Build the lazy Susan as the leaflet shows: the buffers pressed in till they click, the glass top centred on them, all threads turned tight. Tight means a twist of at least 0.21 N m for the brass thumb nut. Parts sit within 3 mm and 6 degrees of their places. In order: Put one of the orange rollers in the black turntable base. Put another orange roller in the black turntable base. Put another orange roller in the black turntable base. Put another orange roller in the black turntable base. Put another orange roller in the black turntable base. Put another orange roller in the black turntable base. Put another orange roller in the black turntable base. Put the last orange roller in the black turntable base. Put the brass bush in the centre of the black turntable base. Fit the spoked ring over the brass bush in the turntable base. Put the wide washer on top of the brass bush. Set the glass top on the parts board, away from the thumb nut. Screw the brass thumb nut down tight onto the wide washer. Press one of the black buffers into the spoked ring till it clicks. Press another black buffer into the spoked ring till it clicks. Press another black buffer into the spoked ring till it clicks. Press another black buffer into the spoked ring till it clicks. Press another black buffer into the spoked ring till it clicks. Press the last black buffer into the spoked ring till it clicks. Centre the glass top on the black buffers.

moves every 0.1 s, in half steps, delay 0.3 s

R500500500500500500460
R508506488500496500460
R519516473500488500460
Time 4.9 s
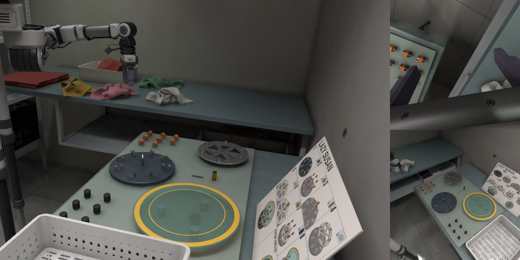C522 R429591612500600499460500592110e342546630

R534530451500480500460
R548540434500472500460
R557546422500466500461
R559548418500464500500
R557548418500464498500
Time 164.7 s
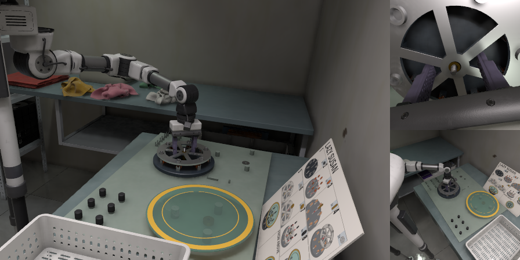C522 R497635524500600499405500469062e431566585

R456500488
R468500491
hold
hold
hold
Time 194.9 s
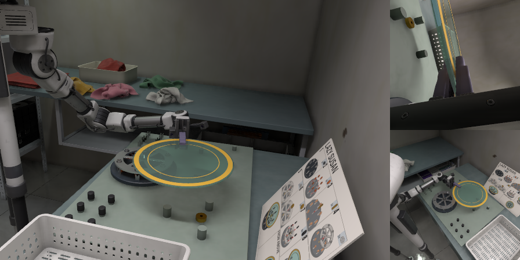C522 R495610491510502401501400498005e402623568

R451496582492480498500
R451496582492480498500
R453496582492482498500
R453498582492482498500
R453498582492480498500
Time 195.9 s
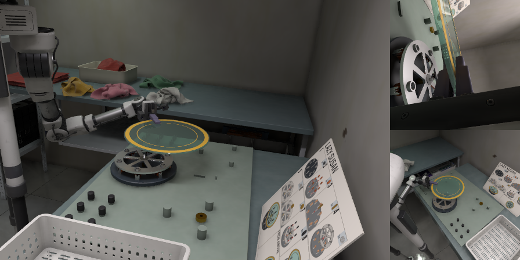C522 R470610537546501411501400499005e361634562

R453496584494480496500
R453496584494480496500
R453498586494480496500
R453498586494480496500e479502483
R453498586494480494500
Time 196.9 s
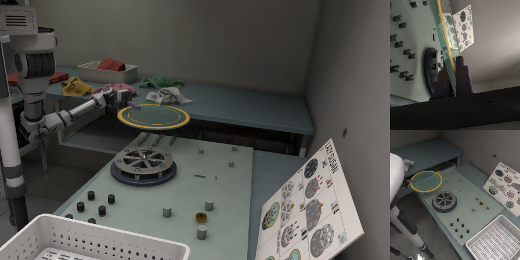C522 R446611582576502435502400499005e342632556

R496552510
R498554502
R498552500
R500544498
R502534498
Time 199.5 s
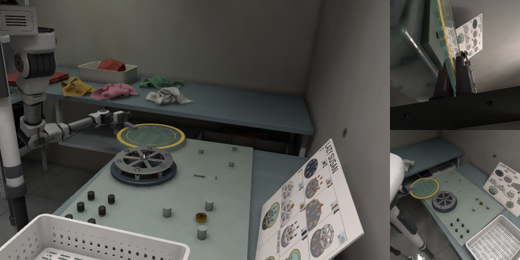C522 R443639588579499439499400500005e345636550

hold
hold
R500500500504500504516
hold
hold
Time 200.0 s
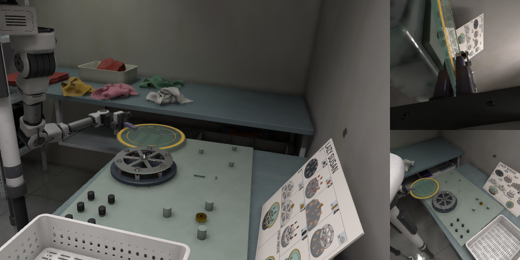C522 R443639588579499439499400500005e345636550

R500504500500500502500
hold
hold
R496500502
R478500505
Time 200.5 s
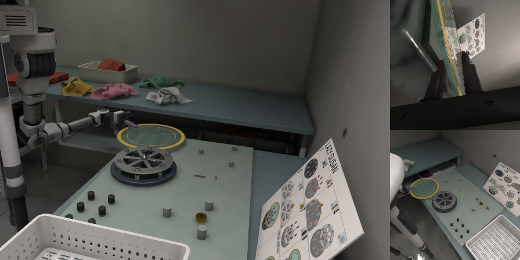C522 R443639588579501439500400499021e345635550

R456500510
R437500516
R431502515
R446500512e484496493
R468496509
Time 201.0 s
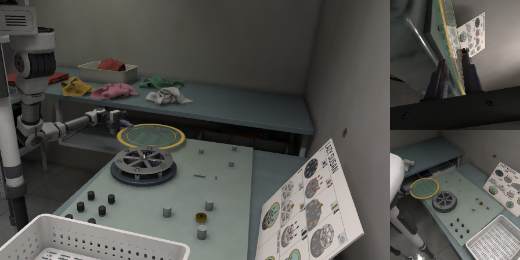C522 R434639590579501439501400499021e341635549

R486486503
R494472502
R510452496504500502500
R528438491510500508500
R555440482515502515500
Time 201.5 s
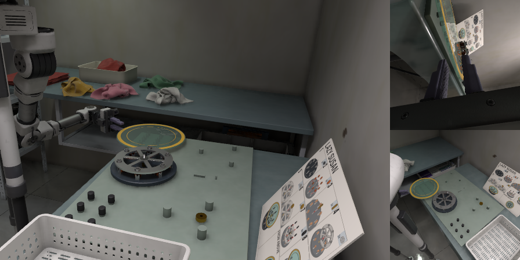C522 R426636592579501439501400499021e338634548

R575448473519502519526
R587460461521500521500
R590468455523500521500
R590478447523500521500e522482549
R586484439521500521500
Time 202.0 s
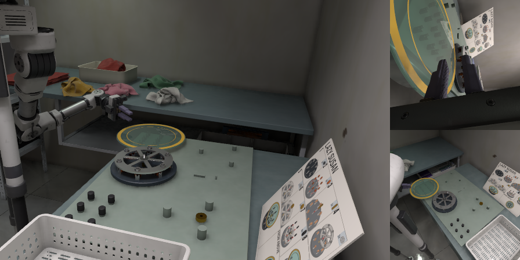C522 R441622586577521440515402484021e337629557

R581488431521500519500
R573490423523502521500
R565494416523502521500e544472558
R559496412521502521500e556472556
R553498410521502521500e568468557
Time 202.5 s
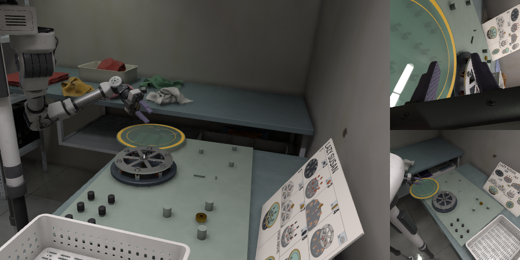C522 R463617569569548446532413464047e344622572

R549500408521502521500e582462557
R546502404521502521500e598460552
R544502404521502521500e614458544
R542502403521504523500e629454535
R540502401521504523500
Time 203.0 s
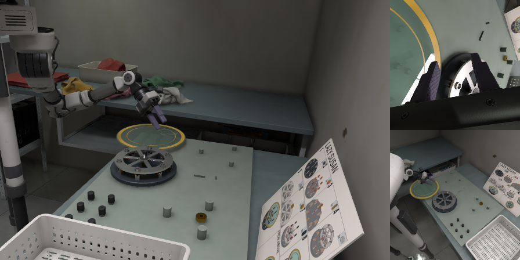C522 R476617547557569455546428448047e359615585

R540502401521504521500
R538504401519504521500
R538504401519504523500
R536504401519504523500
R536504401519504523500
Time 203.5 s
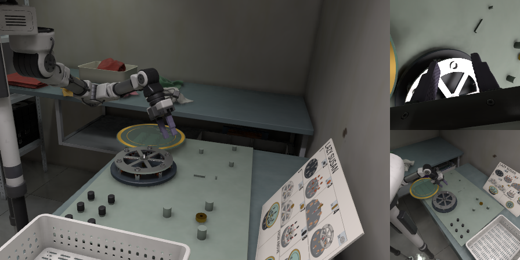C522 R487618521539587469557451434047e394602592

R534504401519506523500
R534504399519506523500
R532504399519506523500
R532504401519506523500
R532504401517504523500
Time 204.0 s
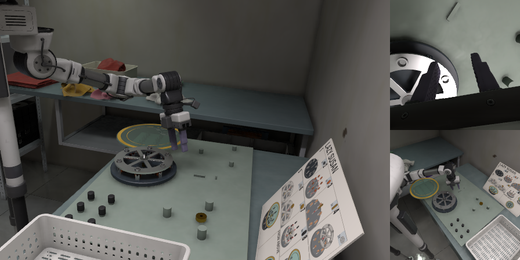C522 R497619492516598487562480424047e438585571

R532504397511502514500
R534506395506502506500e542482383
R534512397
R534518397
R536528399
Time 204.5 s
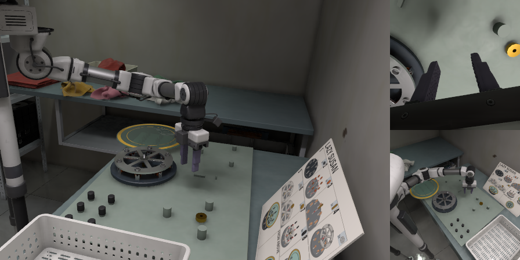C522 R506620465499600500561501421047e456575539

R531538407
R522548435
R515550463
R509538484
R504520494
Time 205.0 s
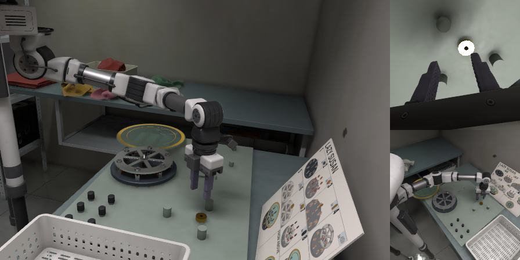C522 R513629440499600500561501421047e459573511

R502506498
R500502500500500500500
hold
hold
R500522502
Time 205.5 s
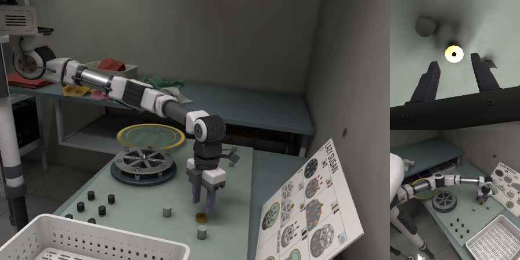C522 R514634438499600500561501421047e458575508

R500544502
R500548502
R502534500
R500520500
R500512500
R500506500
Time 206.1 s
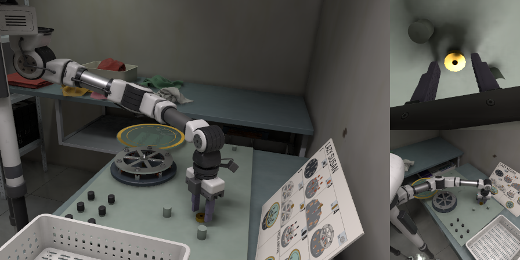C522 R515642439499600500561501421047e457578507

hold
R500500500500502500460
R500500500500502500460
R500500500500500500460
hold
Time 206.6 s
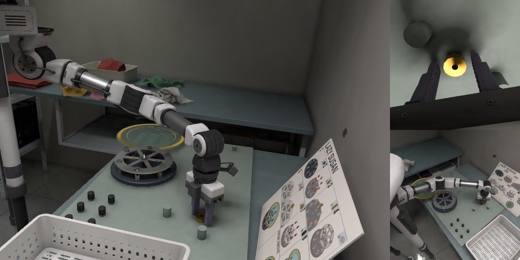C522 R514644439499600500560501420047e457579507

R500500500500500500463
hold
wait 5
R500474500
R498446502
R494420508
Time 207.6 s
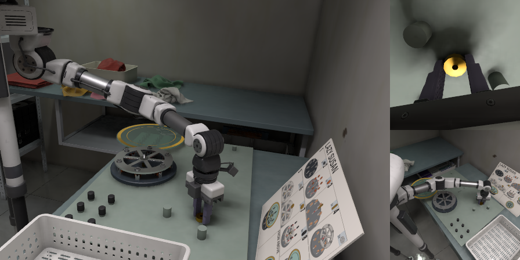C522 R515644439499600500560501420031e457579507

R485410521
R466426545e506488566
R449452568e497510594
R439476582500498502500
R437486586
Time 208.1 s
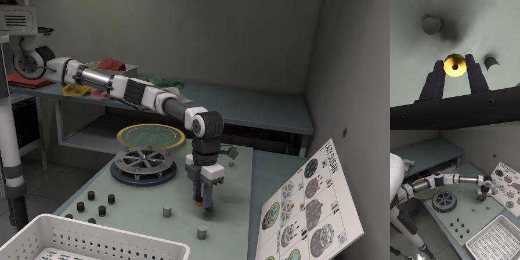C522 R512627442500600500560500420031e459573517

R435490586e480498603
R433492586e474486607
R433492588e470472605
R435494588e464478597
R435492588
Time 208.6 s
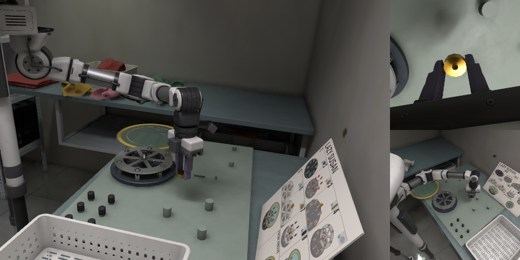C522 R496621463500600500561500421031e455575545

R435492586e451484590
R433492586e447468588
R433492586
R437492586
R441494578502498502500
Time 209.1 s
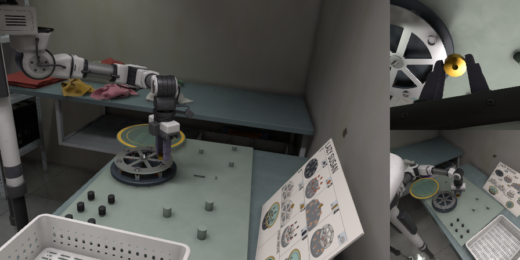C522 R481619484500600500561500421031e446571566

R458506554
R477516529
R492516512500500500500
R498510506
hold
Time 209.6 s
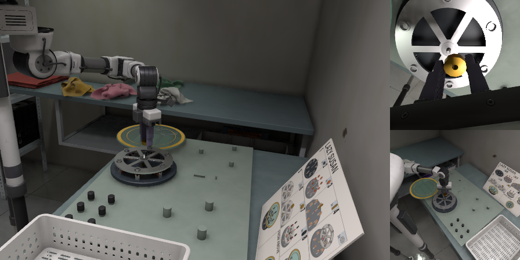C522 R465618505499600500562501421031e428568587

R500502500
hold
hold
R500518500500498500500
R500538500
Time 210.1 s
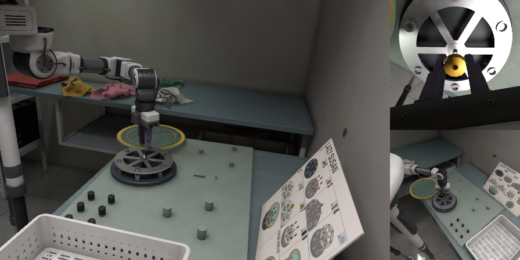C522 R464620506499600500562501421031e427569587

R500536500498498500500
R500524500
R500516500
R500514500
R500512500
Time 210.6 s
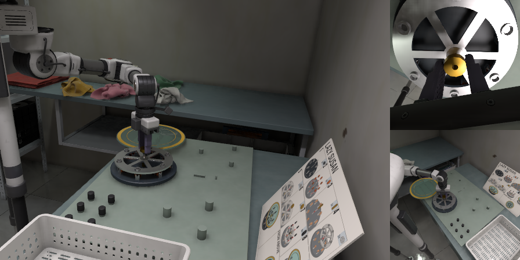C522 R464626506499600500563500422031e426573587

R500512500
hold
hold
R500502500500544500500
R500502500500588500500e502488502
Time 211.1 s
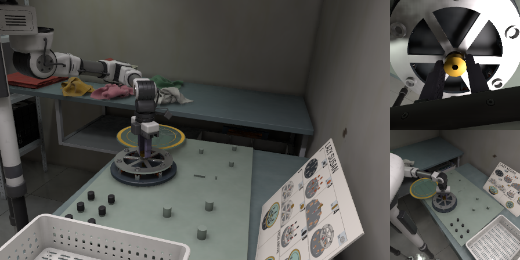C522 R464630506499600500563500422031e426574587

R500502500500608500500
R500502500500608498500
R500502500500608498500
R500502500500608500500
R500502502502608500500
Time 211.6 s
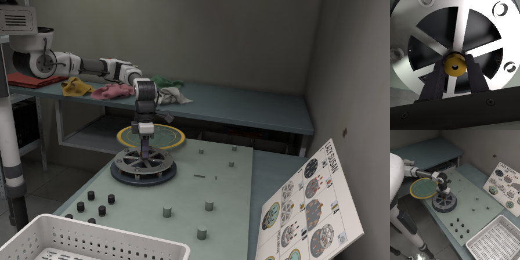C522 R464630506499600500517500401031e426571588

R500502502502608500500e504482500
R500502502500608500500
R500502502500608500500
R500502502502608500500
R502502502502608498500e504482498
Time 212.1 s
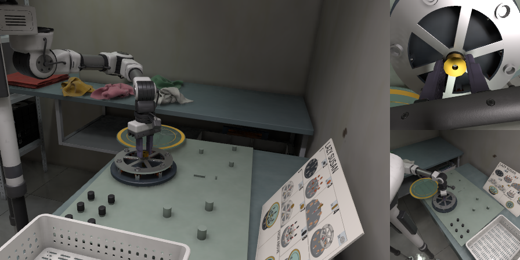C522 R464630506499600499420499440031e428564588

R502502502502608498500
R502502502500610498500
R502502502500610498500e500490500
R502502502500608498500
R502502502500608498500
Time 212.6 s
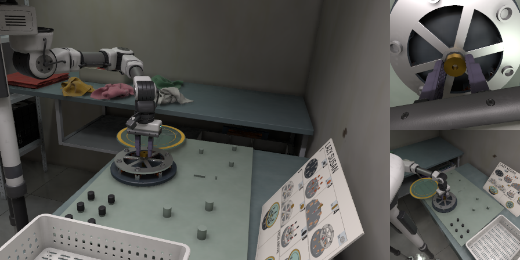C522 R464630506499600500406499535031e428558588

R502502502500608498500
R502502502500608498500
R504502500500608498500
R504502500500608498500e502490498
R504500500500608498500
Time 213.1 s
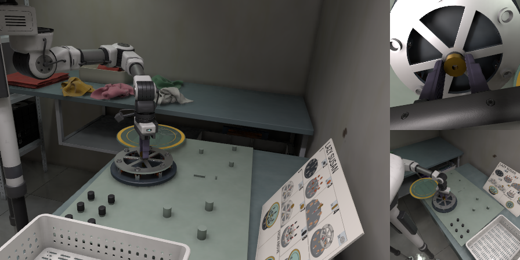C522 R464630506499600499479500598031e429554587

R502500500500608498500e502492496
R502500500500600498500
R502500500500564498500
hold
R502500500500504500500
